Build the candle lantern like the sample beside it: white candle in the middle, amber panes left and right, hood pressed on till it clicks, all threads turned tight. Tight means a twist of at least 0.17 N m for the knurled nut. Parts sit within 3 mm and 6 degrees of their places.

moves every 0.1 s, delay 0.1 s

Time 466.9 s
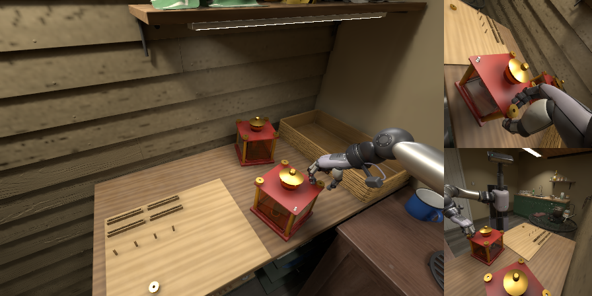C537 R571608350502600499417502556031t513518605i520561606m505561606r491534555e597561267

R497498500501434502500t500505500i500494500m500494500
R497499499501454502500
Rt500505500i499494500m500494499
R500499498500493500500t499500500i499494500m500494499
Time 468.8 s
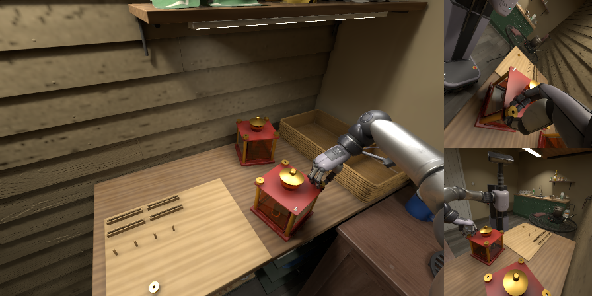C537 R571608350500600501402500479016t512523604i520552606m505552605r491534549e584563285

R499499500500545499500
R500499499500563500500e542498447
R500499499501569500500
R499500499501570500500t504511497r500501499
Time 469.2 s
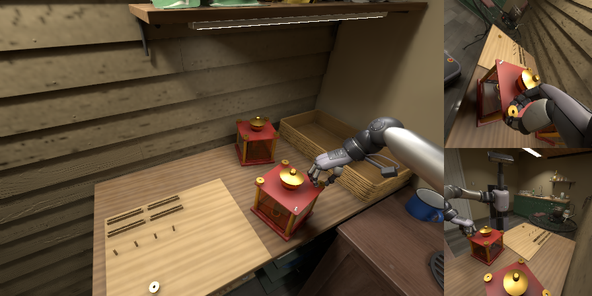C537 R571608350502600499407502538016t511524604i520553606m505552605r491535548e595562271

R499499499501569500500
R499499499502566501500
R499499499502563501500
R499499499502561501500
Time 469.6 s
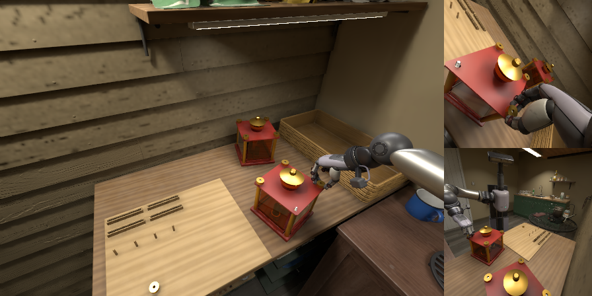C537 R571608350502600499452502588016t512524604i520553606m505552605r491536547e600560260

R499499499501561500500
R499499499501562500500
R499499499501565499500e475467523
R499499499501568499500
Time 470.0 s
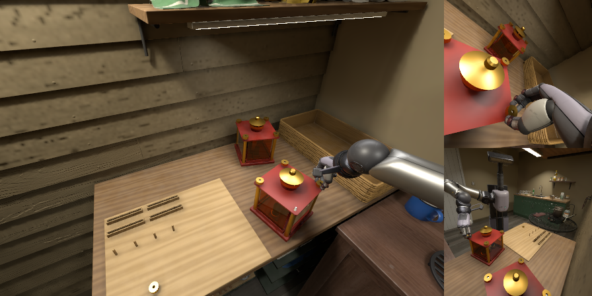C537 R571608350500600498520502598016t512524604i520553606m505552605r491536547e598553259

R499499499501571499500
R499499499501571498500
R499499499501571498500
R498499499500564498500t501508498i499494498m500497499
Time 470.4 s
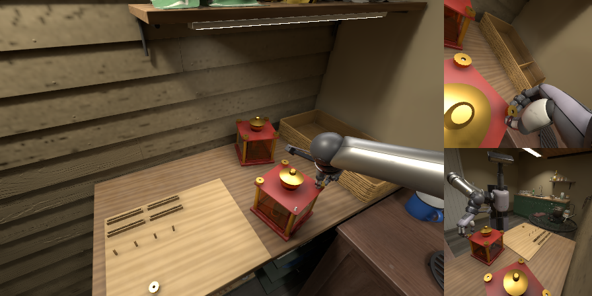C537 R571608350499600499590501544016t512523604i520552606m505551605r491536547e582541275

R498499499500543499500t500502500i500499500m500499500
R497499499500514500500t500499500i500502500m500501500
R498499499501479500500t501498500i500503500m500502500e515500487
R499499499500452500500t501497500i500504500m500503500
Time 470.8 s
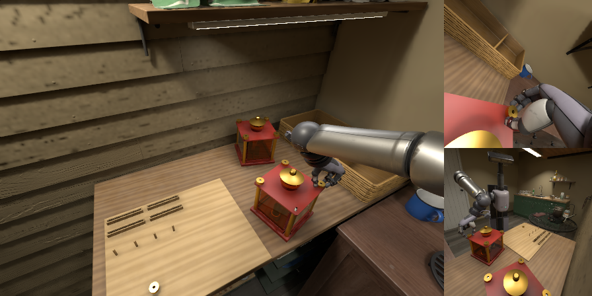C537 R571608350499600499599501512019t511522605i520554606m505553605r491536547e574540281

R499499499500436500500t501495500i500507500m500506500r500500501
R498499499500430500500m500508500r500499504e548518456
R497499499500429501500t500498500m500506500r500498505
R498499499500430501500r500498506
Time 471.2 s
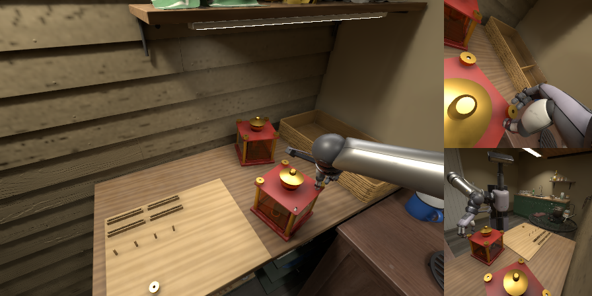C537 R571608350500600498560501580031t512518605i520561606m505561605r491535550e590544266

R499499499501433500500m501500500
R499499499501436500500r500500503e525536480
R499499500501438500500
R500499500501440500500
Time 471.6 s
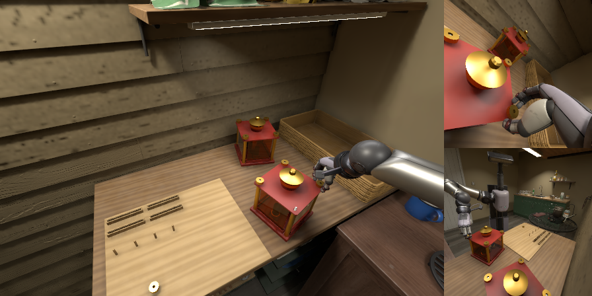C537 R570608350500600498488502599031t512518605i520561606m506561605r491534555e599555258

R500499500501439500500r500500501e503522510
R500499500501438500500
R499499500501435501500
R498499500501432501500
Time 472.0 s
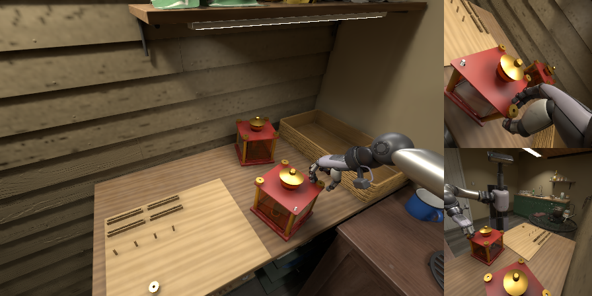C537 R571608350501600499427502568031t512518605i520561606m506561605r491534555e599561264

R497499500501430501500
R497499500500429501500
R497498500500437502500t500505500i500493500m500495500
R497498499500459501500
